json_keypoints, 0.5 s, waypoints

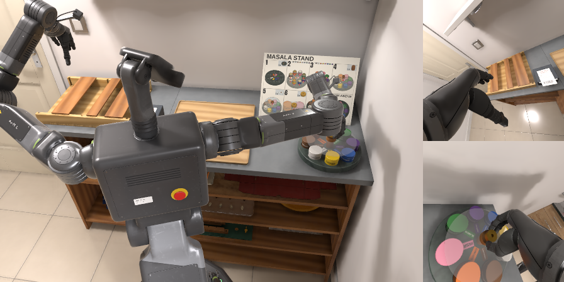R 235 -710 106, 0 -1 -100, -91 -42 1, 25, tips 14 27 124, 24 67 125, 6 66 125, -10 43 56, -22 42 51. L 493 242 466, 0 0 -100, -100 2 0, 96, tips 15 12 123, 21 -106 124, 4 -106 125, -13 -107 122, -28 -104 102. Base. Camera -759 -55 1053, 74 -12 -66, -20 -98 -5
{"right": {"points": [235.5, -709.2, 226.4, 255.2, -700.7, 106.2, 214.7, -719.5, 106.5], "thumb": [14.5, 26.9, 124.2], "index": [23.8, 67.1, 125.4], "middle": [6.1, 66.1, 125.0], "ring": [-9.9, 43.1, 55.6], "little": [-21.9, 41.8, 50.6]}, "left": {"points": [492.3, 242.0, 585.7, 434.9, 243.0, 465.4, 550.9, 240.7, 466.0], "thumb": [15.1, 12.0, 123.1], "index": [21.1, -105.7, 124.2], "middle": [4.0, -106.2, 125.3], "ring": [-12.5, -106.9, 121.5], "little": [-28.1, -104.4, 102.2]}, "base": [0.0, 0.0, 0.000]}

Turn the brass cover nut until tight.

{"right": {"points": [235.7, -710.8, 225.5, 254.5, -689.8, 105.5, 216.8, -732.2, 105.5], "thumb": [14.5, 20.0, 124.3], "index": [23.9, 72.0, 125.4], "middle": [6.1, 73.4, 125.1], "ring": [-9.9, 41.1, 59.6], "little": [-21.9, 39.8, 54.6]}, "left": {"points": [493.2, 241.4, 585.5, 435.8, 242.5, 465.2, 551.8, 240.2, 465.8]}, "base": [-0.1, 0.0, 0.000]}
